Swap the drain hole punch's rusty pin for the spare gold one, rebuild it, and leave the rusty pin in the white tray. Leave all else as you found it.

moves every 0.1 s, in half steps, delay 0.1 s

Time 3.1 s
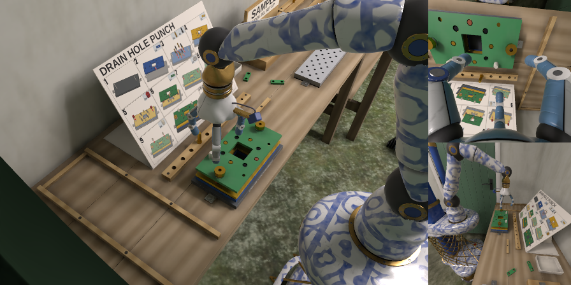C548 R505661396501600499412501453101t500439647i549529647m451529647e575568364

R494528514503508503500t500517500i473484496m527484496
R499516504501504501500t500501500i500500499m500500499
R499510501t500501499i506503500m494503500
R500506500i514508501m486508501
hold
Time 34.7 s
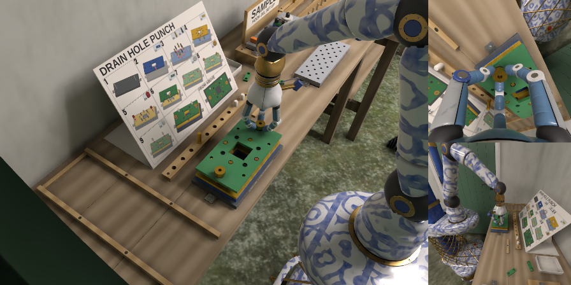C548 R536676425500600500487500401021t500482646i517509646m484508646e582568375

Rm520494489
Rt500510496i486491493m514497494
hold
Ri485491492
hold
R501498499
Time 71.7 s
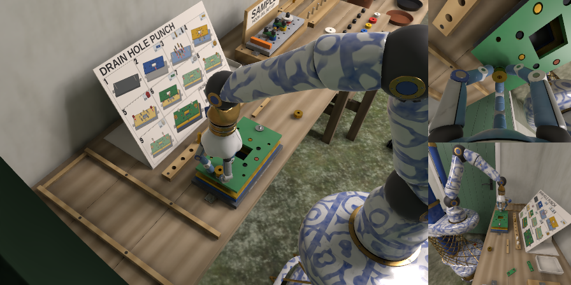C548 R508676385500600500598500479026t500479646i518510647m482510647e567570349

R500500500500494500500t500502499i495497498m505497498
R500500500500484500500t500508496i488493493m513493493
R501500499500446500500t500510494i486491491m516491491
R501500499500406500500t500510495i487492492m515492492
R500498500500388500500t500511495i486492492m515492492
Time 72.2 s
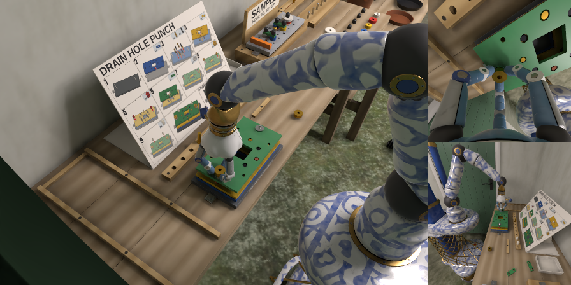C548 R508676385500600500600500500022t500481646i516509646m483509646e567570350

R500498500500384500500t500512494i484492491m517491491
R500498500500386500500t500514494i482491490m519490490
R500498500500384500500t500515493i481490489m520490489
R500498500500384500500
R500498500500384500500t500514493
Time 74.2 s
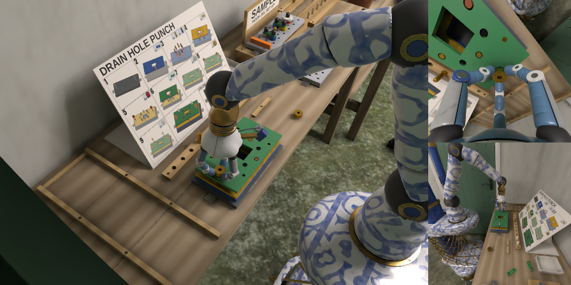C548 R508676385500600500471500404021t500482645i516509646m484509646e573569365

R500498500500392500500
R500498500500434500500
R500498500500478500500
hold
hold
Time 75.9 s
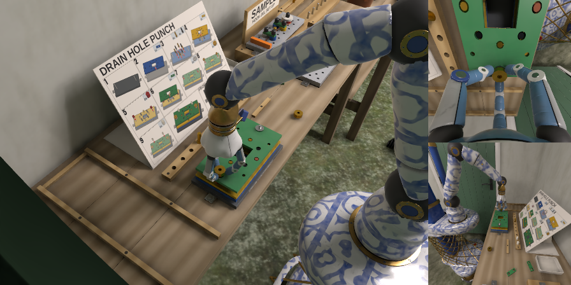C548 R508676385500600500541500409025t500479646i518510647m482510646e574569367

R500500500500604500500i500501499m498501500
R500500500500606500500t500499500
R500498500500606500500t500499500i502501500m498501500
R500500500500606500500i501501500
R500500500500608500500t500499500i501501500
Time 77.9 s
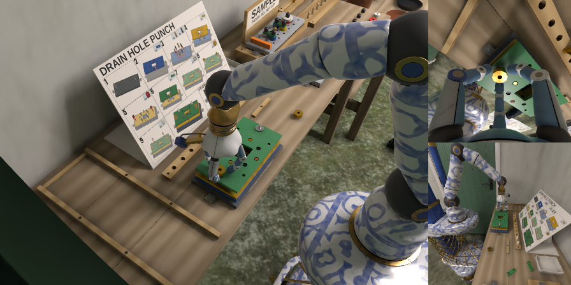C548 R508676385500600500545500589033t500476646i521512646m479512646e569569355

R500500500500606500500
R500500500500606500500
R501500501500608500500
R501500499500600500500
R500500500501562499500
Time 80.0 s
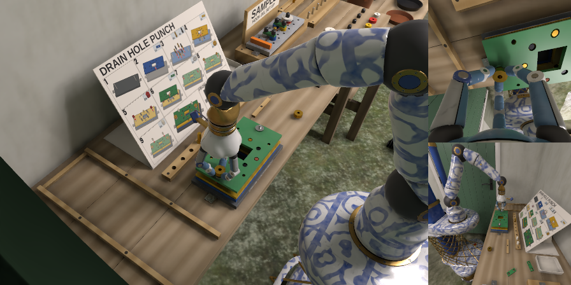C548 R508676385500600500595500532021t500482646i516510646m483508646e567569351

R501500501500386500500t500514493i483487489m521491489
R501500501500384500500t500515492i482487488m522491488
R499498501500384500500m521491488
R499498501500386500500
R499498501500384500500
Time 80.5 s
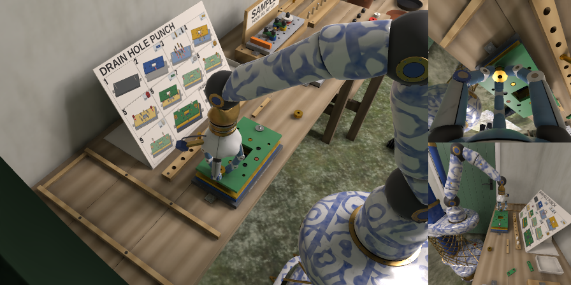C548 R508676385500600500514500599021t500482646i516509646m484508646e570569355

R499498501500384500500
R499498501500386500500
R499498501500386500500
R499498501500384500500i482487489m521493489
R499498501500384500500
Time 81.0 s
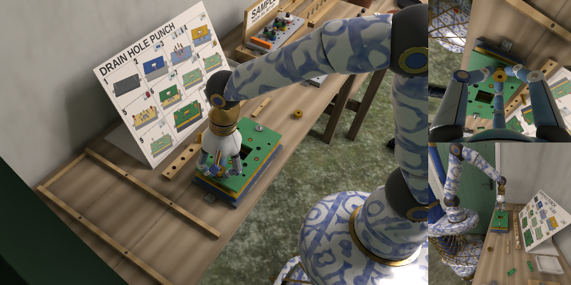C548 R508676385500600500418500557021t500482646i516509646m484508646e571568359

R499498501500384500500
R499498499500384500500
R499498499500384500500
R499498499500386500500
R500498500500386500500
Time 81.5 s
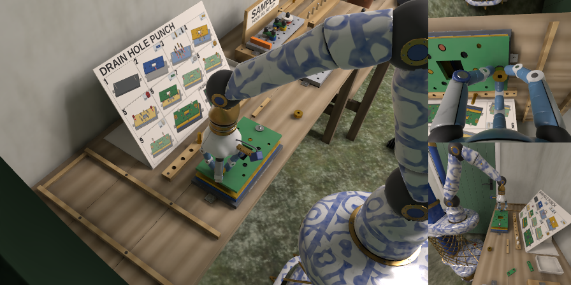C548 R508676385500600500412500452021t500482646i517509646m484508646e573568362

R500500500500384500500
R500500500501384499500
R500498500501386499500
R500498500500386500500
R500498500500394500500
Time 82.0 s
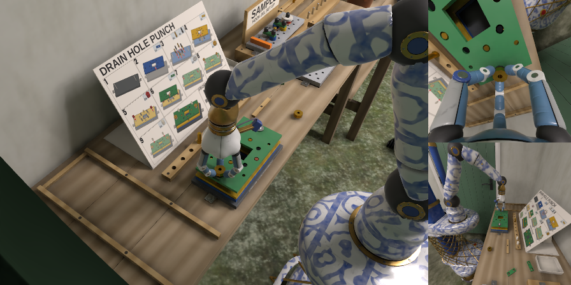C548 R508676385500600500504500400021t500482646i517509646m485509646e573569366

R501500499500434500500
R500500500500476500500
hold
hold
Rt500513494i483489490m517493491
Rt500510496i486491492m514495493
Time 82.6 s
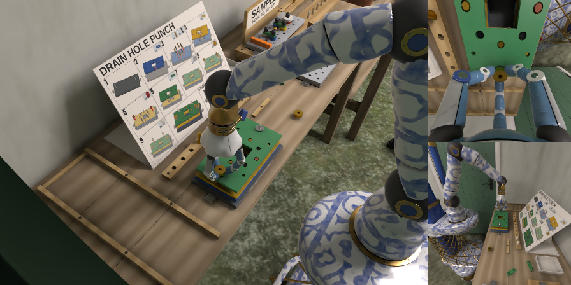C548 R508676385500600500543500410021t500482646i517509646m484509646e574569367

R501500501
hold
Rm515495493
Rt500512495i484489491m517494492
Rt500514494i482488490m519492490
Rt500515493i480487488m521491489
Rt500508497i490493495m511495495
R500502500t500499500i500499500m500500501
R500502500500502500500i501500500m499501500
Rt500498500i501501500m499501500
R500502500500528500500t500498500i502501500m498501500
R500500500500574500500t500497500i502501500m498501500
R500500500500604500500t500497500i503502500m497502500e494500480
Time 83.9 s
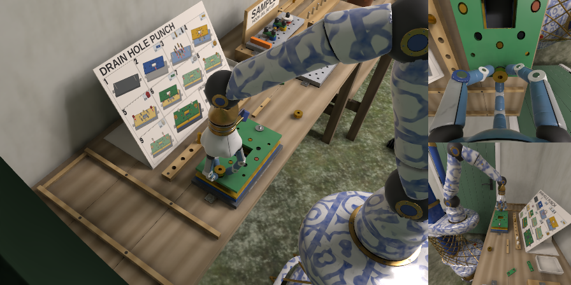C548 R508676385500600500534500406026t500479647i519510647m482510647e574569367

R500500500500614500500
R499498499500616500500i501501500
R500498500500616500500t500499500
R500500500500616500500
R500500500500616500500t500499500
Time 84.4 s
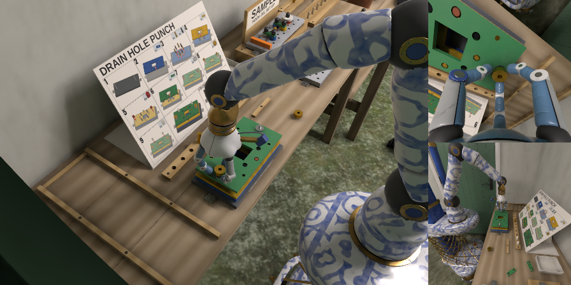C548 R508676385500600500435500424032t500476647i521512647m479512647e572569363

R500500500500616500500
R500500500500616500500
R500498500500616500500m499500500
R500498500500616500500
R500500500501616501500
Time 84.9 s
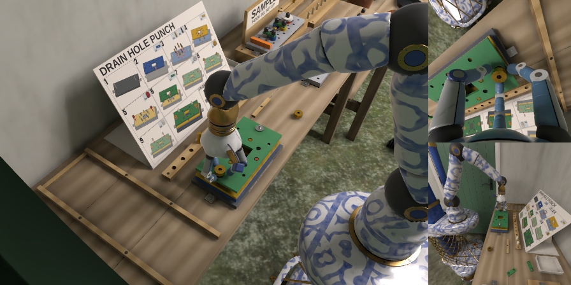C548 R508676385500600500403500526033t500476647i521512647m479512647e571569360

R500500500501614501500
R500500500499614501500
R500500500499616501500
R500500500500616500500
R501500499500616500500
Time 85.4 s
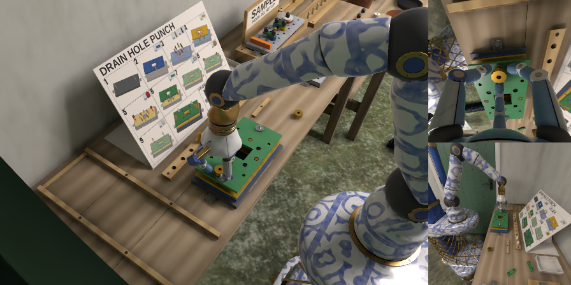C548 R508676385500600500480500598033t500475647i521512647m478512647e570569357

R501500501500616500500
R500498500500616500500
R500498500500616500500e491502477
R500500500500616500500
R500500500500614500500
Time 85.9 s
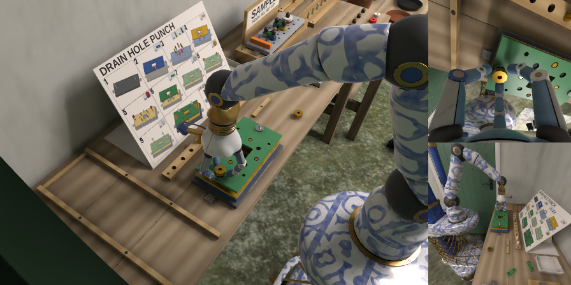C548 R508676385500600500579500561033t500475647i521512647m478512647e568569352

R500500500500616500500
R501500499500590500500
R501500499500540500500
R500500500
R499500501501500499500
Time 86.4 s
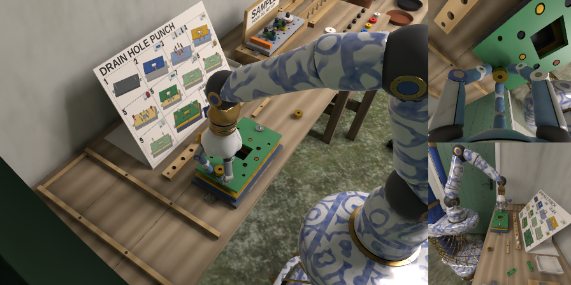C548 R508676385500600500598500481033t500475647i521512647m478512647e567570349

hold
R500498500500500500500
Rt500505500i495498500m505497500
R503500500
R503500500t500505500i495498500m505497500
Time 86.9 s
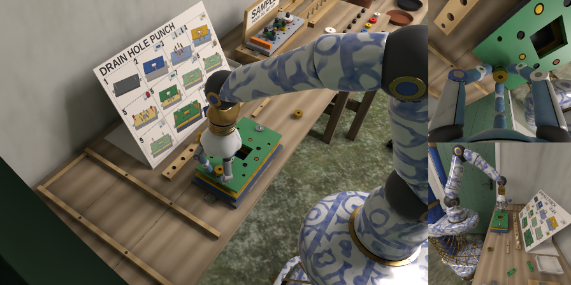C548 R508676385500600500598500480032t500476647i521512647m479512647e567570348

R500498500500498500500t500505500i495497500m505497500
Rt500503499i496498498m504498498
R500500500500498500500t500508496i489493494m512493494
R501500501500496500500t500514493i482489489m519489489
R500500500500492500500t500516492i480488487m521488487
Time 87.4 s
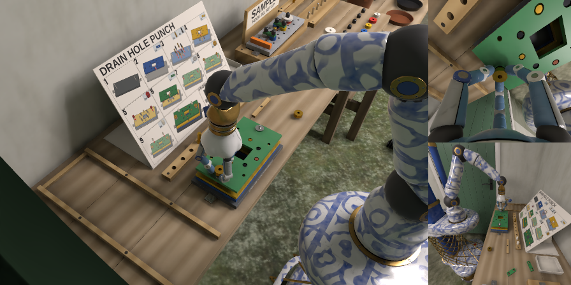C548 R508676385500600500598500481023t500481647i517510647m483509647e567570348

R500498500500468500500m521490487
R500498500500424500500t500514493i481488488m521491488
R500498500500394500500
R501498501500386500500
R500498500500386500500
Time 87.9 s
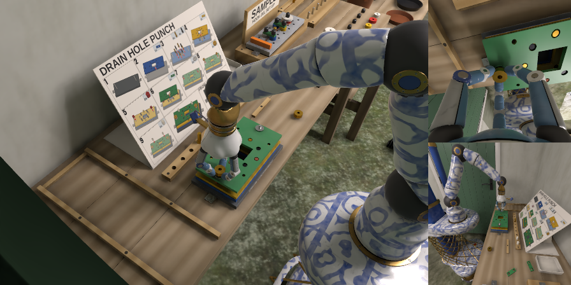C548 R508676385500600500594500533021t500482646i516510646m484508646e568570351

R500498500500386500500
R499498501500386500500
R499498501500386500500
R499498501500386500500
R500498500500386500500
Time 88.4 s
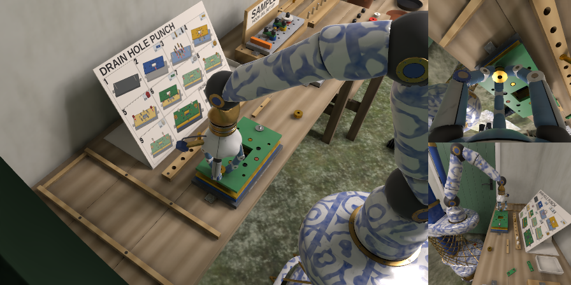C548 R508676385500600500514500599021t500482646i516510646m483508646e570569355

R500498500500384500500
R500498500499384499500m521492489
R500498500499386499500
R500498500500386500500
R500498500500386500500
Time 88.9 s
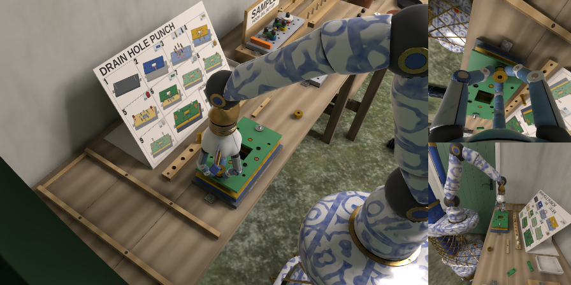C548 R508676385500600500418500557021t500482646i516510646m484508646e571569359

R499498499500386500500
R500498500500386500500
R500498500500386500500
R500498500500384500500i481487488m521493488
R500498500500384500500
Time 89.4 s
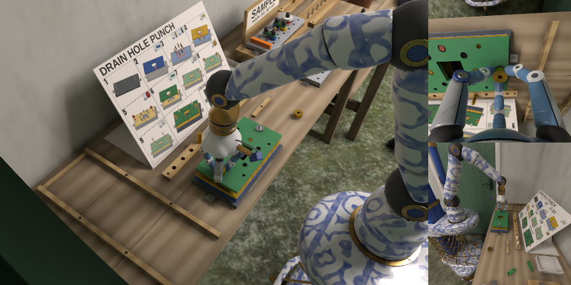C548 R508676385500600500412500453021t500482646i516510646m484508646e573568362

R501498499500386500500
R501498499501386499500
R501498499501386499500
R501498499500386500500
R503498500500412500500
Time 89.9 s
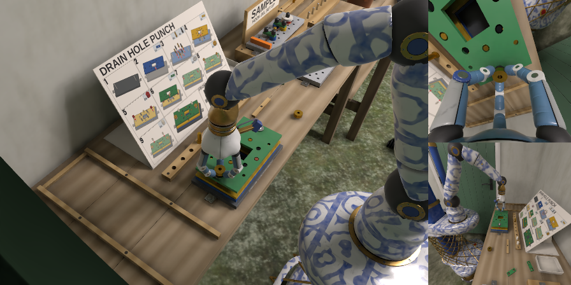C548 R508676385500600500503500400021t500482646i517509646m484509646e574569366

R501498501500458500500
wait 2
Rt500511495i485491492m516494492
Rt500504499i495497498m506498498
Rt500499500i501500500m499500500
R501498499500510500500t500499500i501500500m499500500
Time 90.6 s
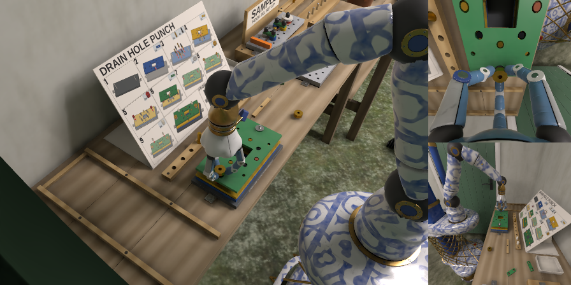C548 R508676385500600500542500409021t500482646i517509646m484509646e574569367

R501500499500550500500t500498500i501501500m499501500
R501500501500592500500t500498499i502501499m499501499
R500498500500610500500t500497499i503502499m497502499
R500498500500614500500
R500500500500612500500t500499500i501501500e493500482
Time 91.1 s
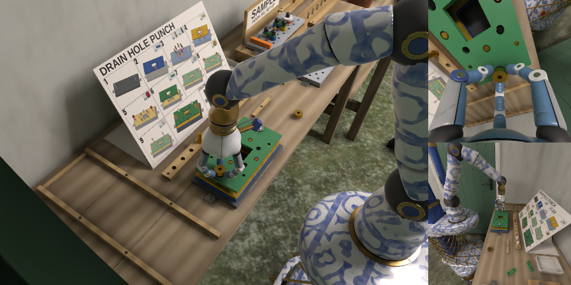C548 R508676385500600500484500401028t500478646i520510646m482511646e574569365

R500500500500612500500t500499501m498501501
R500498500500614500500i500501501
R500498500500614500500
R500500500500614500500t500499500
R500500500500614500500
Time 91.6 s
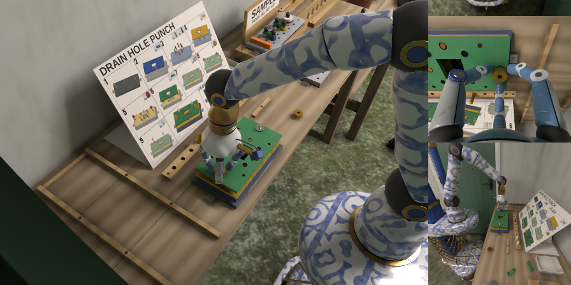C548 R508675385500600500405500469033t500476647i521512646m479512647e572568361

R500500500500612500500
R500500500501614501500
R500500500501614501500
R500498500500612500500
R500500500499612501500
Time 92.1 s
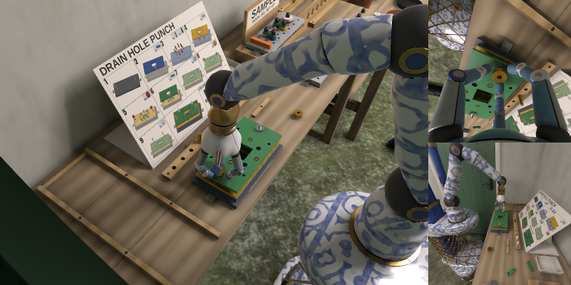C548 R508676385500600500429500570033t500475647i521512647m479512647e571569358

R500500500500614500500
R501500501500614500500
R500500500500614500500
R500500500500614500500
R500500500500612500500
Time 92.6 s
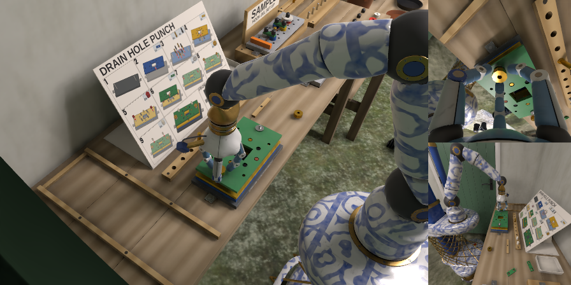C548 R508676385500600500529500596033t500475647i521512647m479512647e570569355

R500498500500612500500
R500498500500614500500e491502477
R500500500500614500500
R500500500501604499500
R500500500501564499500
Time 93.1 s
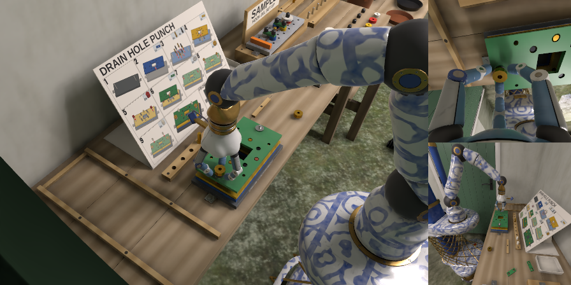C548 R508676385500600499598500518033t500475647i521512647m479512647e568569350

hold
hold
R501500501500500500500
Rt500503500i497498500m503498500
Rt500505500i496497500m505497500
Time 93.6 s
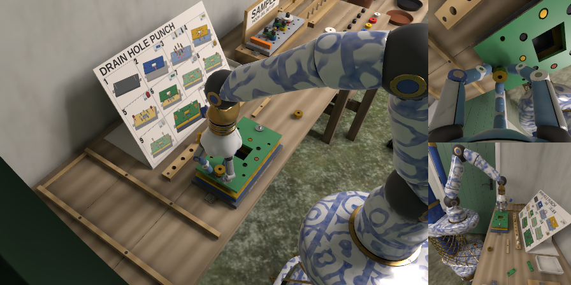C548 R508676385500600500599500489033t500475647i521512647m479512647e567570349

Ri496497500
R500498500500498500500t500505500i495497500m505497500
Rt500505500i499500500m501500500
R500500500500498500500t500501500i498499499m502499499
Rt500506497i490494495m510494495
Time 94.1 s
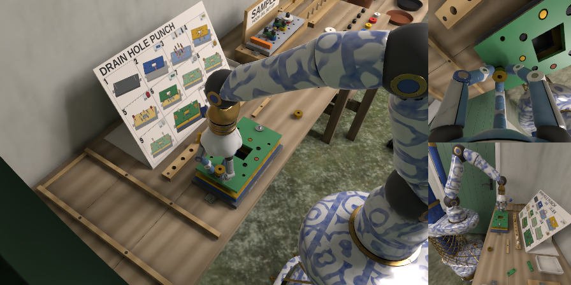C548 R508676385500600500600500490024t500481647i518510648m482510648e567570349

R501500501500494500500t500511494i482490490m517490490
R500500500500484500500t500516492i478487487m522488487
R500498500500448500500i480488488
R500498500500408500500
R500498500500390500500i481487488m520489488
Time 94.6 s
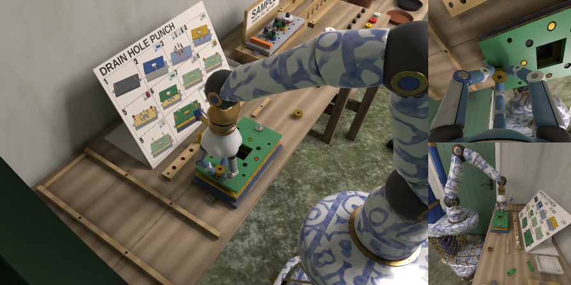C548 R508676385500600500598500520021t500482646i516510646m484509646e567570350

R500498500500388500500
R500498500500388500500
R500498500499388501500
R500498500499388501500
R500498500500388500500
